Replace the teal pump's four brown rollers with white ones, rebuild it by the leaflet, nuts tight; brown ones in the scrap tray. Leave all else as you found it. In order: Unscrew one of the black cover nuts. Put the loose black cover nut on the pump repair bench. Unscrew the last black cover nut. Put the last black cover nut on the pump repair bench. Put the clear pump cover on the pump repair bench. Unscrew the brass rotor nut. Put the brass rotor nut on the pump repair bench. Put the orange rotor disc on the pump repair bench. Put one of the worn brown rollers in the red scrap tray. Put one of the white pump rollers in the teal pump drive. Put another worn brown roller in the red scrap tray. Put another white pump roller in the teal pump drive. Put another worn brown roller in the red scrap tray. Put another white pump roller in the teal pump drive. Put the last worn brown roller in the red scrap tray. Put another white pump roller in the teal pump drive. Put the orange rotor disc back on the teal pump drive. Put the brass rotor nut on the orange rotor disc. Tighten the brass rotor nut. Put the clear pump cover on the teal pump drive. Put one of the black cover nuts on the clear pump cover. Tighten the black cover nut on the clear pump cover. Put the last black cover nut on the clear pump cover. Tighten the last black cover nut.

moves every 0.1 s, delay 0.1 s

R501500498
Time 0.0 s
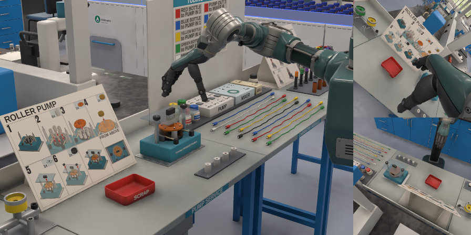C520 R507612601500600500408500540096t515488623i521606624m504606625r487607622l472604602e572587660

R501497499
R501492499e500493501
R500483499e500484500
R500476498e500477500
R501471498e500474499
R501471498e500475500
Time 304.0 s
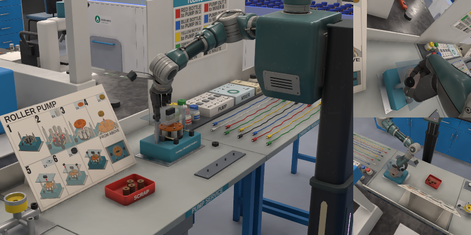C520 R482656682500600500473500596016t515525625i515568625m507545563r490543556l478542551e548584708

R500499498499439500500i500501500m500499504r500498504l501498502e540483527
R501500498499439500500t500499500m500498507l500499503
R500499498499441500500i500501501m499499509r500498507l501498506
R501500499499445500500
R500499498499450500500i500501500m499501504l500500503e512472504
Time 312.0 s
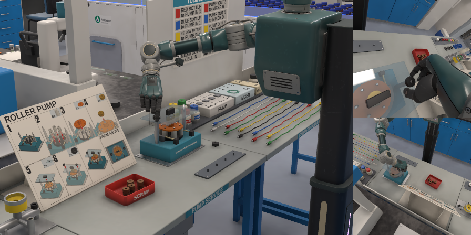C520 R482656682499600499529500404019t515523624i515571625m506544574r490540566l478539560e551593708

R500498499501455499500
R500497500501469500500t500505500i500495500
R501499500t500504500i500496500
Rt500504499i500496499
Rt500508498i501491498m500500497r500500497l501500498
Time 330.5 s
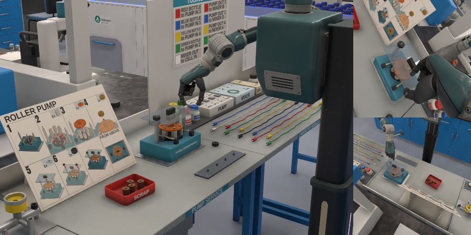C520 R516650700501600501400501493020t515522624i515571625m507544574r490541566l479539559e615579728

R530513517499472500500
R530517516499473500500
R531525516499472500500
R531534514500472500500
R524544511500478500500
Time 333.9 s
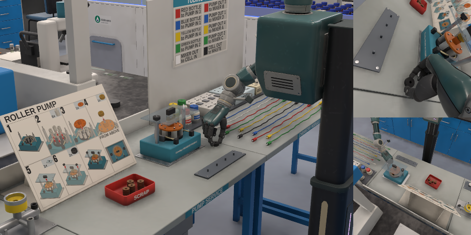C520 R535692712500600500422500437012t515527624i515564625m507544574r490541566l479539559e616593726

Rt501514497i502488497m500500497r500500497
Rt501514496i502487496m500500497r500500497l501500498
Rm500500497l500500498
Rt501513496m500500497r500500497l500500498
hold
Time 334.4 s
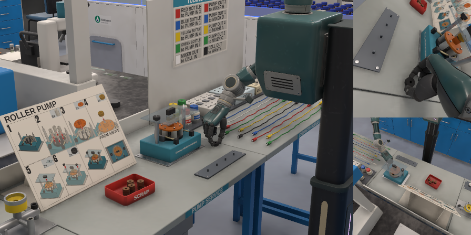C520 R535692712500600500422500437010t515529624i516564625m507544569r490540561l479539555e616593726

R500494499m500500497r500501497l500501498
R500485499
R499471499m500500497r500501498l500501498
R499458498
R499449498500499500500m500501498r499501498l500501499e516477500
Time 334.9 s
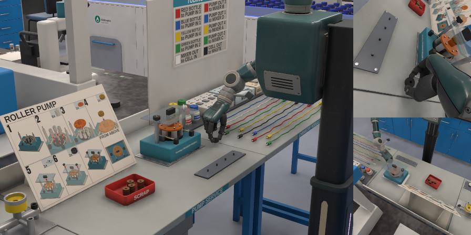C520 R535687712500600500422500437010t515529624i516564625m507544565r490541558l479540552e618591726

R498444498500497500500e516478499
R494447499499491500500t501514496i501486495r499501499l500501499e507484500
R488455500499483500500r500501499e491490503
R482466501499474500500i502486496e474494506
R477473501500466500500
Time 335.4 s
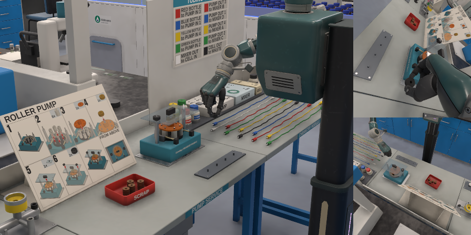C520 R533662712500600500431500428010t515529624i515564625m507545563r490542556l478542551e622582726

R475480501500461499500
R474484501500459499500
R474487501500458500500e437500499
R475489501500458500500e438499494
R475491501500458500500e436500490
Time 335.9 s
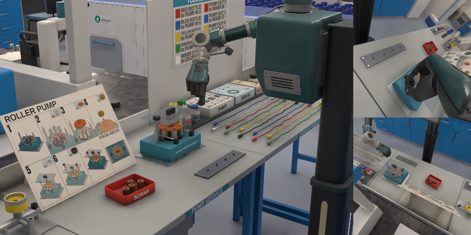C520 R521652713500600500489500401010t515529624i516564625m507545563r490543556l478542551e597582728

R475494501500459499500e437502485
R476495501500461499500e442502482
R479495501501466500500e451500482
R485499500501473500500e463501484
R490502500501481500500e474501487
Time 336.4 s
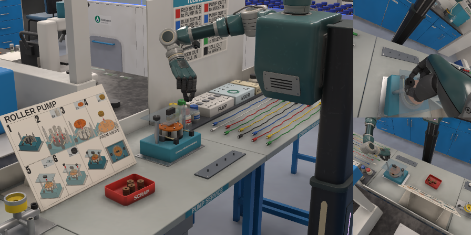C520 R508649714500600499554499416010t515529624i516564625m507545563r490543556l478542551e569581721

R495504499501489499500
hold
hold
R500499499
hold
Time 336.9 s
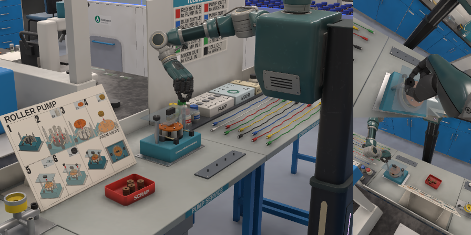C520 R505650714501600500569500427010t515529624i516564625m507545563r490543556l478542551e562581717

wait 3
R501500498
R502501499
R502503500
R502504500t503514496
R501505499
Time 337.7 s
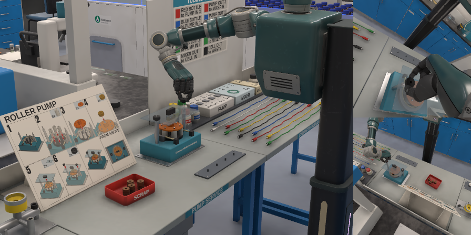C520 R506650715500600500568500427010t515529624i516564625m507545563r490543556l478542551e562582717

R501505498
R500505498
R500504498
R501505498
R501505499
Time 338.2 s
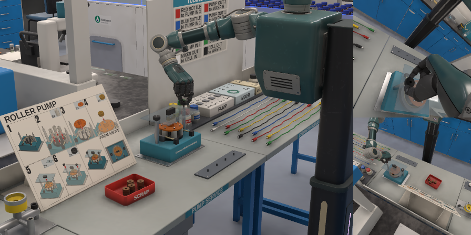C520 R505653715500600500568500427010t516529624i516564625m507545563r490543556l478542551e562583717

R501505499
R500505499
R501504498t500514496
hold
R501499499
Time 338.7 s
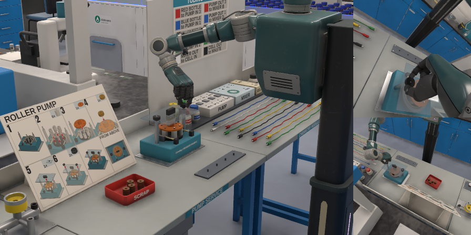C520 R506655715500600500568500427010t516529624i516564625m507545563r490543556l478542551e562585717

hold
hold
R500500498
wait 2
R501500498500523501500
R501501498501546501500
R502501499500559501500e545503519
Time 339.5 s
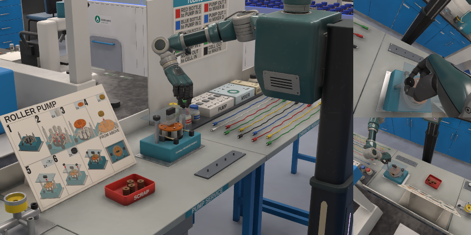C520 R506655715500600500544500410010t515529624i516564625m507545563r490543556l478542551e568586720

R501501498500560500500
R500501498500560500500
R500501498501560500500e554495514
R500501499501560501500
R500501499501558501500
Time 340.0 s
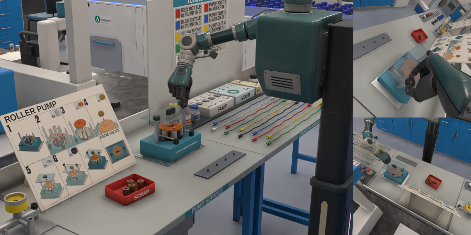C520 R506655715501600500456501410010t514529624i516564625m507545563r490543556l478542551e588585726

R501501499500550501500e533483504
R501501500500540501500
R501502500501534501500
R501502500501532500500
R501501500501531500500e501478500
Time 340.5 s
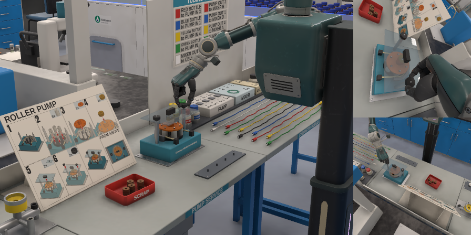C520 R505655714500600500404500470010t515530624i516564625m507545563r490543556l478542551e603575728

R502502499501529500500
R502502499501527500500
R502502499501527500500e501504500
R502502500501532499500t503513496
R502501500501539499500
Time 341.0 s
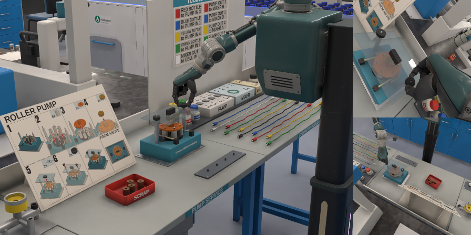C520 R505655714500600499401500513010t515530624i516565625m507545563r490543556l478542551e603571728

R502501500501544499500
R501501500502550499500e473512499
R501501500502556499500
R501501500502560499500e450511493
R502501500502561499500
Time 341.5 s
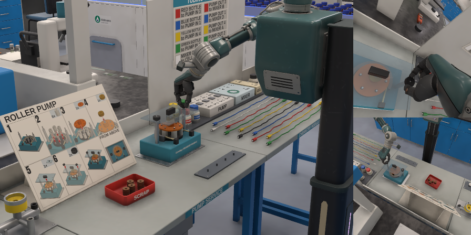C520 R505655715499600499443501582010t517530624i516565625m507545563r490543556l478542551e594578728

R502500500502561499500e449511487
R502500499501559499500t500510498i501489497
R502500499501548499500t500504499i500496499
R502500498501530498500t500501500i500501500
R502500498501494499500t500499500i500502500e502497501
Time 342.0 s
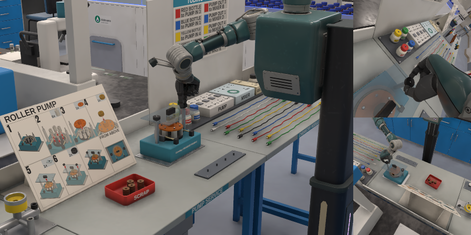C520 R505655715499600499532501595011t517528624i516564625m507545563r490543556l478542551e573584722

R502501498500462499500t500499500i500503500
R502500499500443500500t500498500i500503500e541485515
R501500499500439500500t499498499
R500499498500438500500e551485512
R499499497499438500500t499499500i500502500m500499503r500499502l500499502
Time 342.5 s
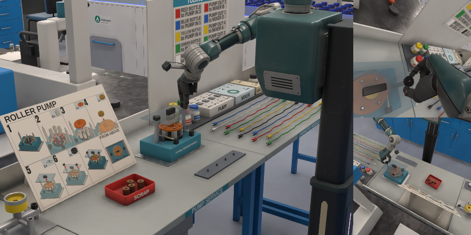C520 R506656715500600500464500593016t517526624i516568625m507545563r490543556l478542551e584581726

R499498498499439500500t499499501m500499506r500499503l500499503
R500499498499441501500t499499501r500498507l501498506
R500498499500451501500m499500506r500500505l500499504
R500498499500463502500t499499500i499500500m499500506r500499503
R500499498500470501500r500500502l500500502
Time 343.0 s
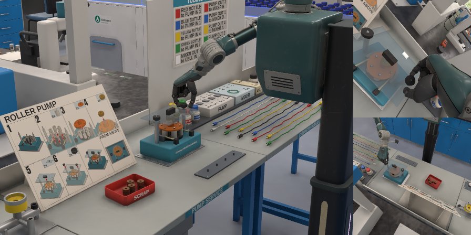C520 R506656715502600500403502526018t516524624i516570625m506544570r490541562l478540556e603575728

R500499498499473501500r500500502e491474498
R500498499500474501500r500500502
R500498501500475501500m500500501r500500502l501500501e498498500
R501500498500475500500e505521502
R501500498500475500500r500500502l500500501e505528502
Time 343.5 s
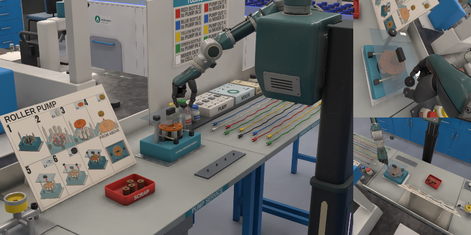C520 R505655715500600500402500480018t515523624i515571625m506543574r490541565l479540558e601568728

R500500497500475500500
R500499498500469500500l500499501e497533499
R500499498499459500500e485536498
R501500499499450500500
R500499498499443500500
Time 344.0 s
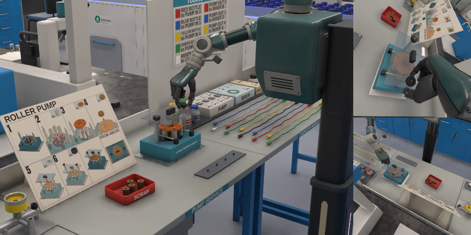C520 R506656715500600500427500431018t515523624i515571625m506543574r490541566l479539560e600583728

R499499498500440500500
R499498498500439500500e442506486
R500498499500439500500e441499483
R501499499500439499500e442493480
R500499499501444499500t500503500i500496500
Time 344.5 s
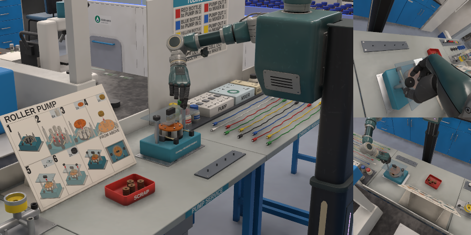C520 R506656714499600499531499405018t515523624i515571625m506543574r490541566l479539560e571587721

R499498499501457499500t500504500i500495500
R499498500502472499500t500504500i500495500
R500499500502487499500t499501500i500495500
Rt500503499i501496499r500500499
Rt500509498i501490497m500500498r500500497l500501498
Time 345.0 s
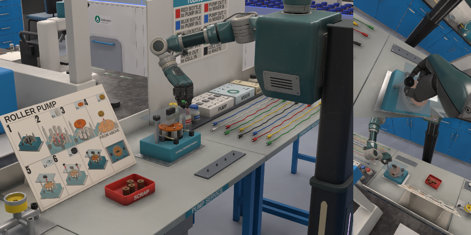C520 R505656714500600499568499427013t515527624i515566626m506543574r490541566l479539560e562587717

Rt501515496i502485495m500500497l501500497
Rm500500497r500500497l501501497
R500499499501516500500t501514496i502485495m500500497r500500497l501501497e508500503
R500499499501539500500t502514496m500500497r500500497
R501500499501555501500m500500497r500500497l500500498e539502518
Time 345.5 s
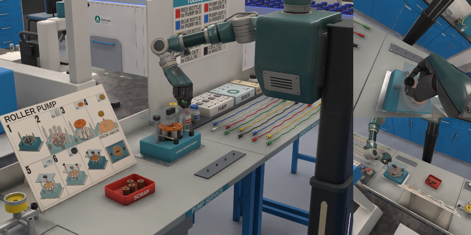C520 R505656715501600500558500418010t515529624i515564625m506543570r490541562l479540556e563587717

R501500499500560501500m500500497r500500497l500500498
R501500498500560501500e555500518
R500500498500561501500m500500497r500501497l500501498
R500500498501560500500e555493511
R501500498501559500500i502486496m500500497l500501498
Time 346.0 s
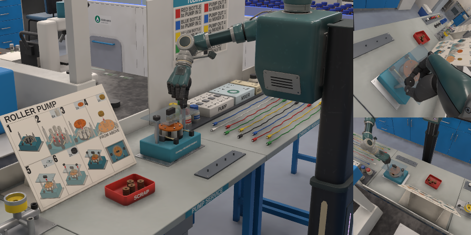C520 R505656715501600500461500408010t515529624i515564625m506544566r490541558l479541553e586587726

R501500498501552501500m500501498r499501499e537483505
R501500498500543501500
R501500498500536501500e514479502
R501501498501534501500
R501500498501532500500
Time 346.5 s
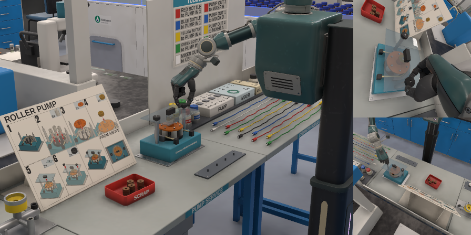C520 R505656715501600500407500463010t515529624i515564625m506544563r490542557l478541551e602579728

R501500498500530500500
R501500498500529500500
R501500498500529500500
R501500498501533500500
R500500498501539500500
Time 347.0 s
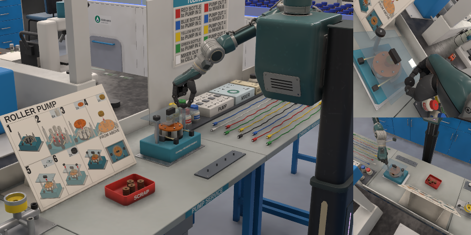C520 R505655715500600499402500520010t515529624i515565625m506544563r490542557l478541551e604575728

R500500498501544500500e482512499
R500500498501550500500
R500499498501556499500e458509496
R500500499501560499500
R500499499501561499500e449513490
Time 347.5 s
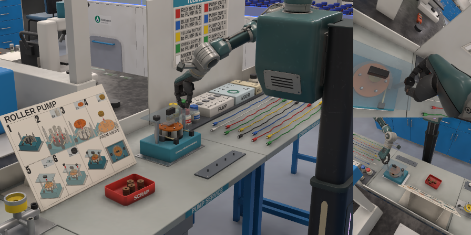C520 R505656715500600499452500588010t515529624i515564625m506544563r490542557l478541551e589581727

R500499498501561499500
R500499498501559499500t502511497i502489497r500501499e454513485
R500499498501548499500t501504499i501496499
R500498498501530499500t501500500i500501500r500499500
R501499498500495499500t501499500i500501500r500499500
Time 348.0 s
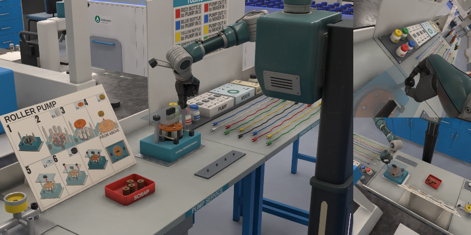C520 R505656715499600500535500594012t514528624i515565625m506544563r490542556l478541551e571587721

R501499498499463499500t501498500i500502500
R502499498499445499500t501497500i500502500e540485515
R501499498499441499500t500497500i500503500
R501500498499440499500m500499502r500500502l500499501e550486512
R500501498499440500500i500502500m500499506r500499504
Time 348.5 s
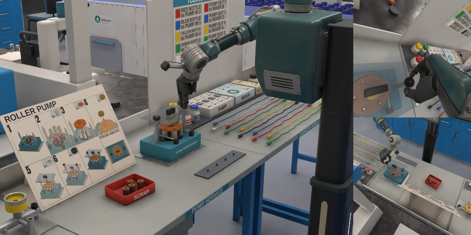C520 R505655715500600500464500593017t515525624i515568625m506544563r490542556l478541551e583582726

R500500498499442501500m500499507l501498505e547487506
R501500498499444501500m500500506r500499506l501499504
R501499498499452501500m500500502
R500499499499461500500m500500502r500500504l500500502
R500499499499468500500t500499501m500500502r500500502
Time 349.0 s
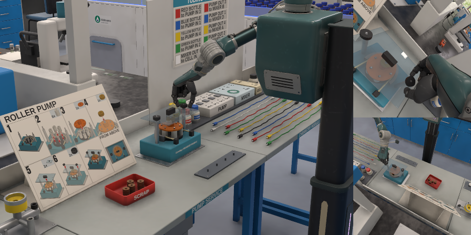C520 R505656714501600500404501528018t515524624i515570625m506543571r490540563l479540556e603576728

R499499499499470501500r500500502l500500502
R500499499499472501500m500500502
R500499500500473501500l500500502
R500499499500473500500m500501502
R500500498500472500500
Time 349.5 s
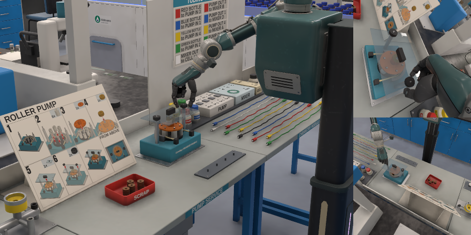C520 R505656715500600500402500478018t515523625i515570625m506543573r490540566l478539558e603573728

R500499497500467500500l501500501e496532499
R500499498500460500500e492543497
R501500499499454500500
R500500499499448500500
R499499498499443500500
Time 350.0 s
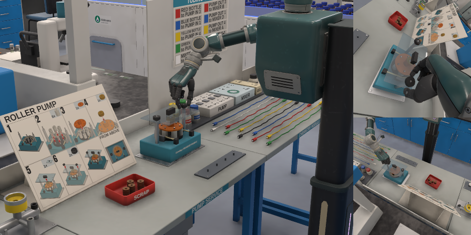C520 R505656715500600500443500418019t515523625i515570625m506544574r490540566l479539560e595588727

R500498497500440500500e443505489
R500498498500440500500
R500498499501440500500e443495482
R500499500501443499500t500505500i499497500
R500498500501451499500t500506500i500495500e459492482
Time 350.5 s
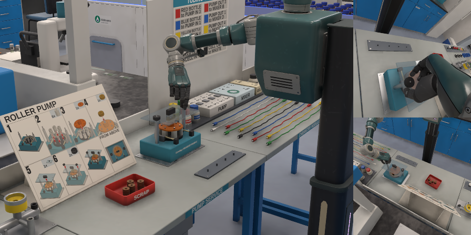C520 R505656714499600499540500408018t515524625i515570625m506544574r490540566l479539560e569589720

R501499500501463499500t500506500i500495500
R501498500501479499500t500501500
Rt500505498i500496499m500500499l500500499
Rt501510497i501491497m500500497r500500497l500500497
R500499499501500500500t501508498i501494498
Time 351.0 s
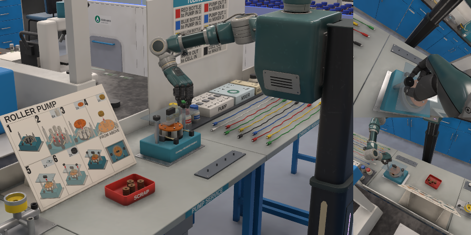C520 R505656714500600499569499427012t515528624i515565625m506544574r490540566l479539559e562587717

Rt501508498i501493498m500500497r500500497
R500499499501514500500t501508498m500500497r500500497l501501498
R501499499501537500500m500500497l501501498e522502511
R502500499501554500500m500500497r500500497l501501498
R502499499501560501500t501510498i501491498m500500497r500500497l500500498
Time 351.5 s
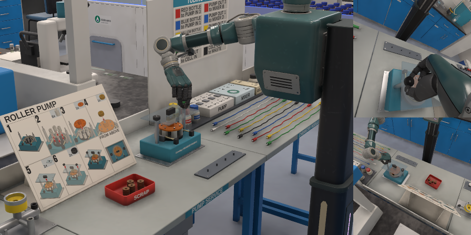C520 R505656715501600500543500410011t514529624i515565625m507544569r490540561l479540555e565588718

R501499498501560501500t502511497i501489497m500500497l500500498e555501518
R501500498501561501500t503513497i502488497m500500497r500501497l500500498
R500500498500560501500t504514496i502486496m500500497l500501498e553492512
R501500498500559501500t504516496i502485496m500500497
R501499498500553501500m500501498r500501499l500501499e540485505
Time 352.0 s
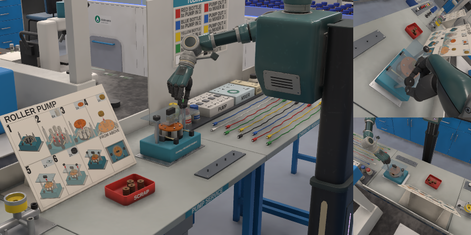C520 R505656715500600500445501416010t514529624i515564625m507544564r490541557l479541552e591587727

R501499497500544501500e526479503
R500500497500537501500r499501499
R501500497501533500500
R501500497501531500500
R501500497500529500500
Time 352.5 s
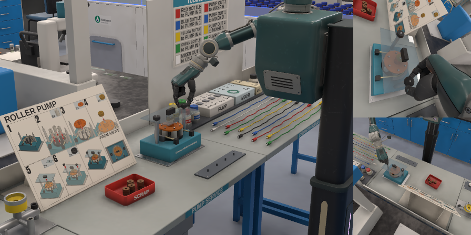C520 R505655715501600500404501472010t514529624i515565625m507545563r490542556l478542551e604578728

R501500497500528500500
R501500497500527500500
R501500497501530500500
R501500497501536500500e489498501
R500500497501541500500
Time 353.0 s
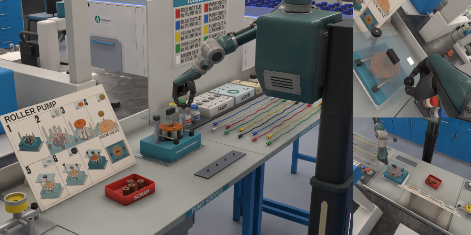C520 R505655715500600499402500521010t514530624i515565625m507545563r490542556l478542551e605577728

R499499497501547500500e472501499
R499500497501554500500
R499499498502559500500
R499499498502561500500e449512491
R499499498501561499500t505515495r500501499
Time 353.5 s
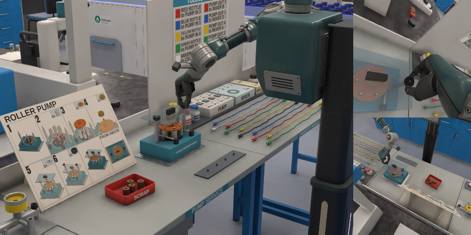C520 R505656715499600499464501593010t514529624i515564625m507545563r490542556l478542551e586580727

R499499499501560499500t505515496i502487496
R499499498501552499500t502507498i501494498e462514486
R499498498502539499500t500501500i500501500r500499500
R499498499501509500500t500499500i500501500
R500499499500475500500t501498500i500501500e516492507
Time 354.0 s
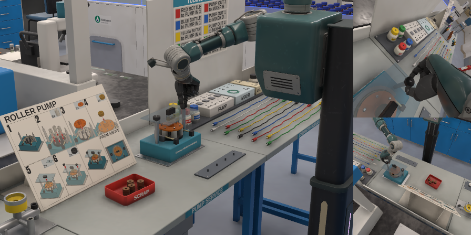C520 R505656714500600500534500594013t513528624i515567625m507545563r490542556l478542551e571586721

R502499499500450500500i500501500
R502499498500442500500t500497500i500503500e542485514
R501500498500440500500t500496500i500504500m500499505r500499504l500500502
R500500498499440500500i500502500m500498507l500499503e550488510
R500500498499441500500t501498500i500501500m500498508r500499507l501497504
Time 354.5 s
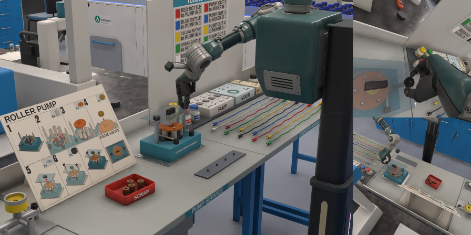C520 R505656715500600500453500588018t514524624i515570625m507544565r490541558l478542552e586580726

R500499498499442500500m499500506l501498505e540487504
R501500498499448501500m499501504r500499503l500500503
R500499499499458501500m500500502r500500502l500500503
R500500499499467501500m500500502r500500502
R500499499500470501500e497478499
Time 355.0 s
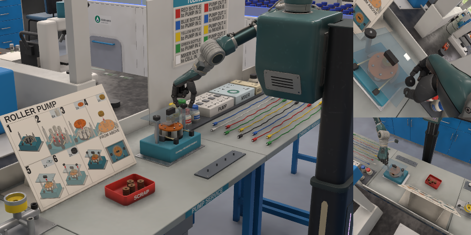C520 R505656714501600500402501521019t515523624i515571625m506543573r490540564l478540558e603574729

R501499499500471501500l501500501
R500498500500473501500e495492499
R500500499500474500500r500500501l500500501e504517501
R500500498500474500500
R501499498499473500500
